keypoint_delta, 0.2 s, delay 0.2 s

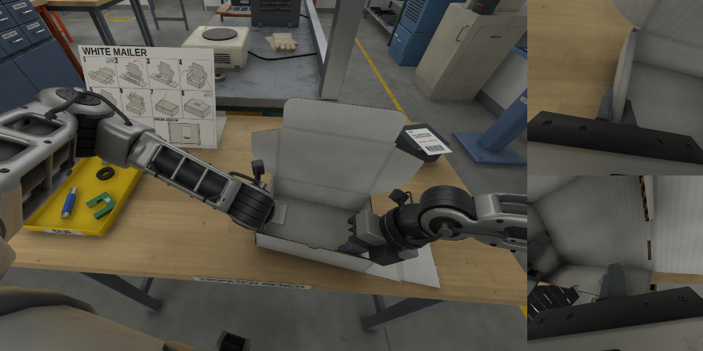R 174 456 185, -41 91 10, 89 42 -19, 0. L 6 475 297, 13 86 49, 97 0 -25, 9. Base. Head 16 49. Camera 1299, 0 75 66, 100 0 0

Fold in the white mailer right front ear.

R555499527495499500503503499 L499510499490498505508498500 B500500500
